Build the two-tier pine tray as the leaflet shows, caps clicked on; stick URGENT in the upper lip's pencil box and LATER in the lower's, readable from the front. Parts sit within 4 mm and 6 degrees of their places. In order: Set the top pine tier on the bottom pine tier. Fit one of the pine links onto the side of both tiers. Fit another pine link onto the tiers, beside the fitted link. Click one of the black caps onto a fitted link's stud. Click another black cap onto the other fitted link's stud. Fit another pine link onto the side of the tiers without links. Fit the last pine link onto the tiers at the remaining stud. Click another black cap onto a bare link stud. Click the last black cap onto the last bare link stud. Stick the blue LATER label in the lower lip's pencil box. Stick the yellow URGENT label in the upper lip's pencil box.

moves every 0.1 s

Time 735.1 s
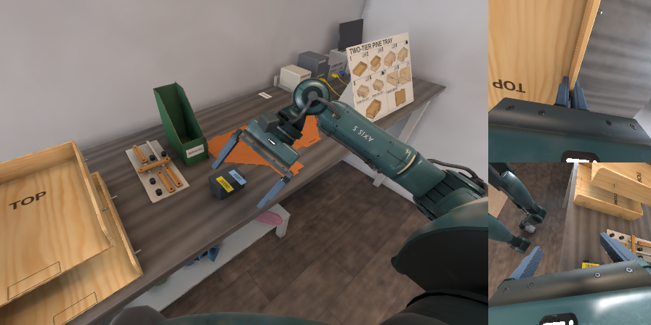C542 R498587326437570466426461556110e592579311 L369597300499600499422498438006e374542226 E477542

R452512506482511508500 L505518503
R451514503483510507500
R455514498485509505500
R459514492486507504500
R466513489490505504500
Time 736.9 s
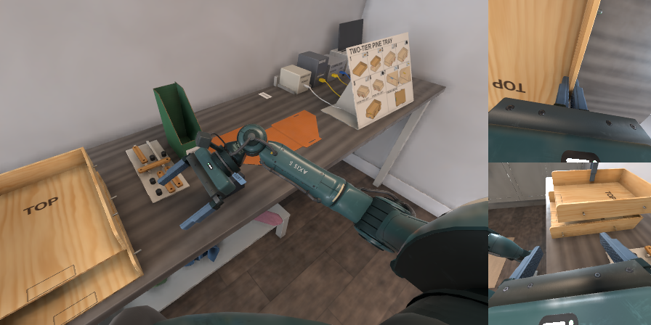C542 R465597323421545458445479581110e570594310 L370603301499600499421499438006e374544227 E477542

L502508500
L500506500
L500505500
L500504500
L500502500501500499500
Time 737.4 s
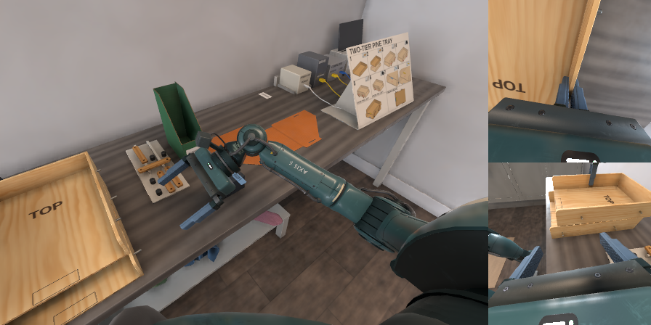C542 R466597323421545458445479581110e570594310 L371607301500600500421500439006e374545227 E477542

L500500500
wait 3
L501500500
L501501500
hold
L500501500
hold
hold
L500502500500500500510
L500501500500500500507
hold
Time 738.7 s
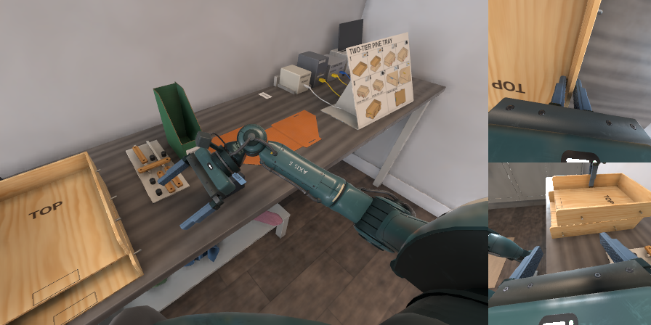C542 R465597323421545458445479581110e570594310 L371607301500600500421500439013e374546227 E477542

hold
L500500500500500500513
L500499500
hold
hold
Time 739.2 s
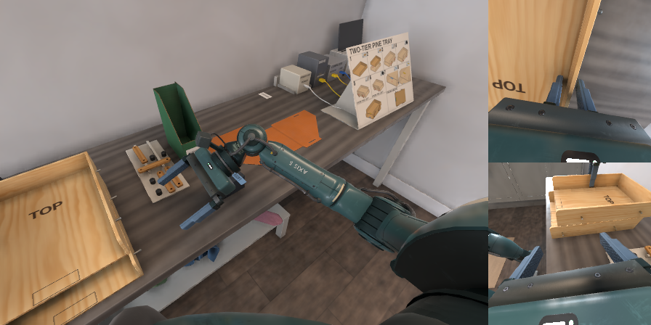C542 R465597323421545458445479581110e570594310 L371607301500600500421500439026e374546227 E477542

hold
hold
R512496512500504500500 L500486500
R525492525500507500500 L500471500
R533489533500511500500 L500465501
R537488538500515500500 L500465500
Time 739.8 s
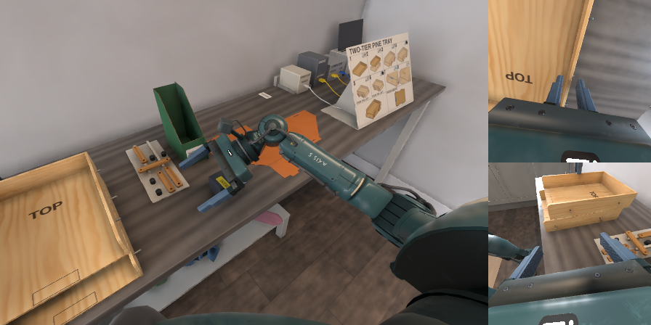C542 R476593334417545469456479587110e578591309 L370595301500600500421500439026e374543226 E477542

R539488540500516500500 L500461500
R539488540500516500500 L500460500
R538488539500514500500e522491494 L500474500e501488502
R534489534500511500500
R520494520499506500500
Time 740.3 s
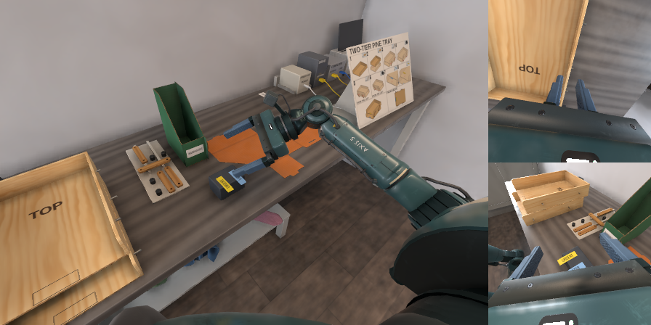C542 R496587354411545491479479596110e592586306 L370582301500600500421500439026e374537227 E477542

R506498507500502500500
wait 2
R500500499
hold
B501501500
B502505500
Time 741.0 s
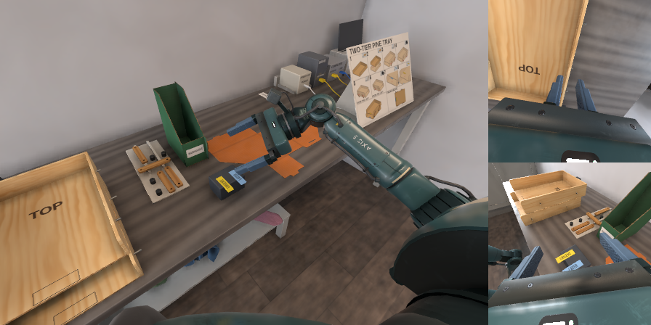C542 R497587355411545491480479596110e593585306 L370582301500600500421500439026e374537227 E477542

B504511500
B507518500
B509523499
B511527499
L500500500 B513530499
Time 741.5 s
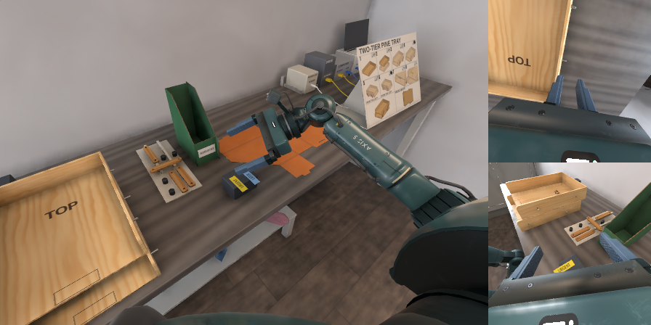C542 R497587355411545491480479596110e591585306 L370582301500600500421500439026e373537227 E477542

B514533499
B514534499
B514535500
B513534500
B513533499
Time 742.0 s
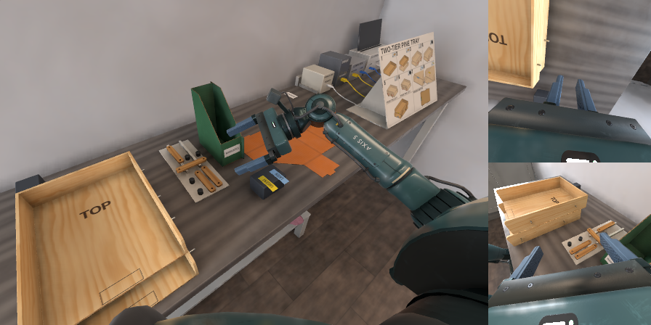C542 R497587355411545491480479596110e593585306 L371582301500600500421500439026e374537227 E477542

B512530499
B511526499
B509521500
B507517500
B504511500
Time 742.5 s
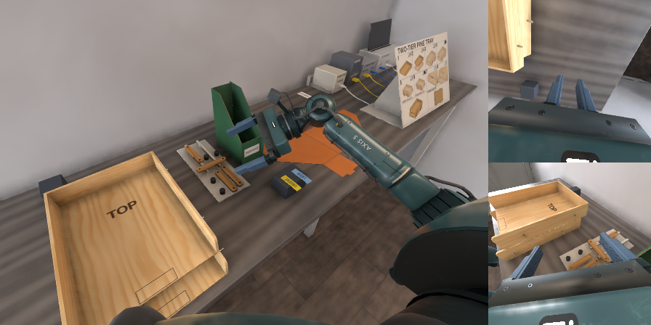C542 R497587355411545491480479596110e593585306 L371582301500600500421500439026e374537227 E477542

B502505500
hold
hold
hold
hold
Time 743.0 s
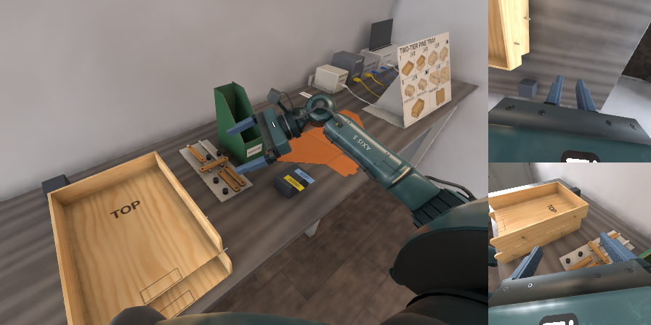C542 R497587355411545491480479596110e593585306 L371582301500600500421500439026e374537227 E477542

Re502497501
Re509487504
Re515478506
Re515474507
Re513475506
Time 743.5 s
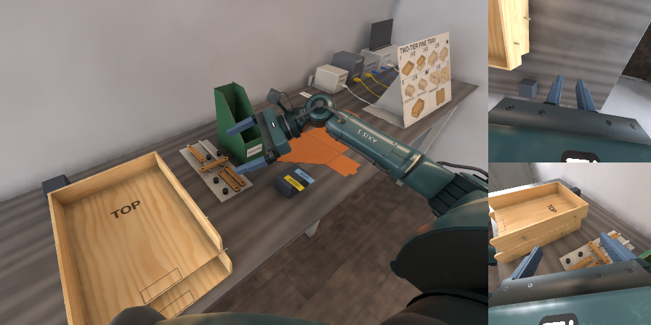C542 R497587355411545491480479596110e598577309 L371582301500600500421500439026e374537227 E477542

Re511476506
R500499501e509477506
Re507478505
Re506479504
R501500500501500500500e505480504
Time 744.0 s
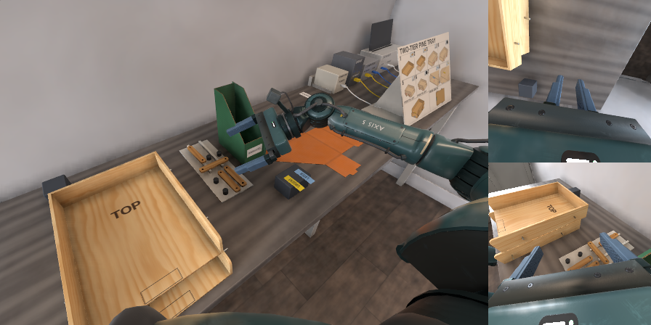C542 R497587355411545491480479596110e603565312 L371582301500600500421500439026e374537227 E477542

Re504481504
Re503482504
Re502482504
hold
hold
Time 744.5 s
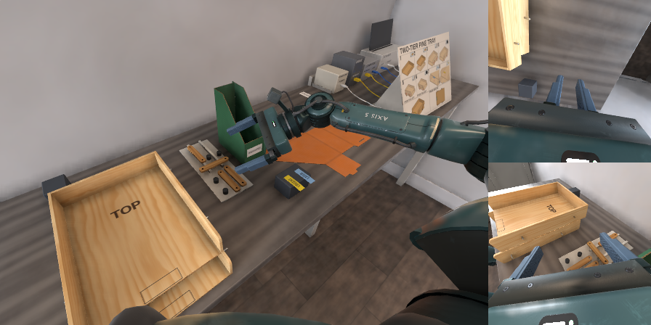C542 R497586355411545492480479596110e604555313 L371582301500600500421500439026e374537227 E477542

hold
R495496504492507493500
R489493507485514486500
R488498508482519483500
R490508507480523482500
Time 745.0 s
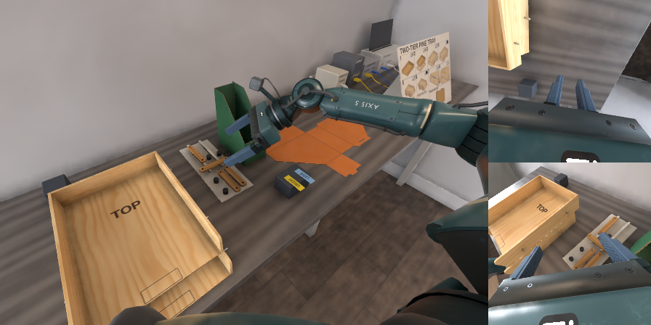C542 R493586358421562498500503600110e600550318 L371582301500600500421500439026e374537227 E477542

R493513506480526482500
R496514505482528483500
R498515504483530483500
R498514504485532484500
R499513505487534485500e476485513
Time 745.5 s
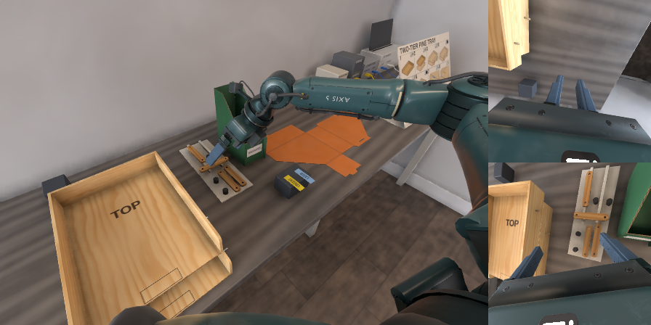C542 R491594360448585512557524579110e590543325 L371582301500600500421500439026e374537227 E477542

R499513504489534486500e473486512
R499513504491535486500
R499512504493536487500
R499511505496537488500
R500510505498536489500
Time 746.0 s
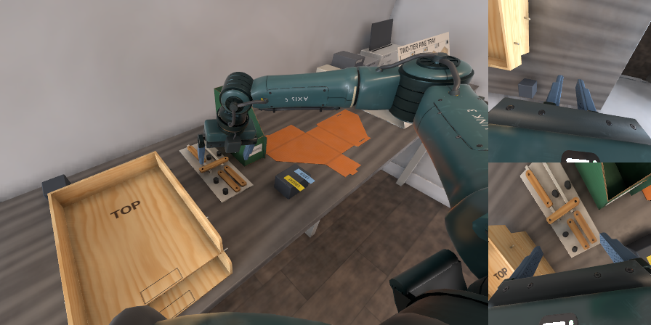C542 R490600363480595522595513528110e573537331 L371582301500600500421500439026e374537227 E477542

R500510506501536490500
R501511506503537490500e461498505
R502512504506536491500e463500503
R503512503508535491500e464503501
R504513502510534492500e464507500
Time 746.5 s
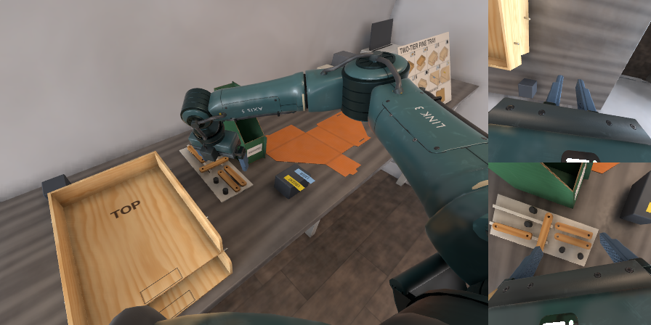C542 R491607366520593531589495455110e553537333 L371582301500600500421500439026e374537227 E477542

R503514501512533493500e465510498
R504516501513530493500e467511496
R503515501512525494500
R501508500508515497500
hold
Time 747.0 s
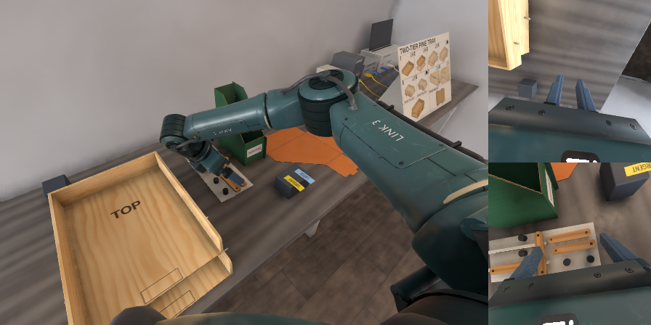C542 R493614366544583534561500421110e538543331 L371582301500600500421500439026e374537227 E477542

hold
R500500500
R500501500
R502507499
R504514497
R503515498
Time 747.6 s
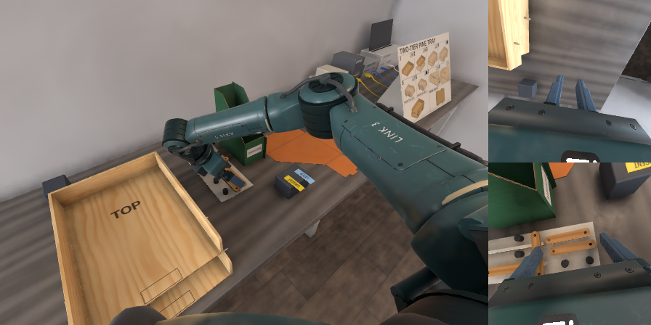C542 R494617365544583534562500421110e538545331 L371582301500600500421500439026e374537227 E477542

R501513500
R499512500
R499510500
R500506500
hold
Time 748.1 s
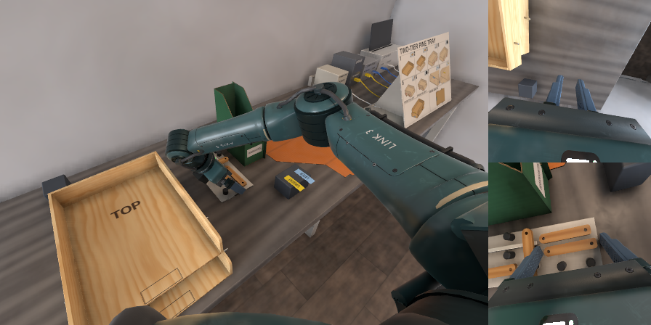C542 R494623365544583534562500421110e537548331 L371582301500600500421500439026e374537227 E477542

hold
R500501500500500499460
R500501500500500499460
R501501500499500500460
R501501500499500500490
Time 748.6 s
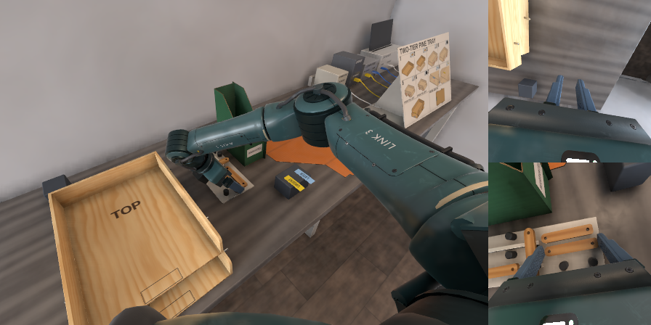C542 R494623365544583534562500421101e537548331 L371582301500600500421500439026e374537227 E477542

R501500500500500500490
R500494500500500500490
R500487500
R500484500
R500485500
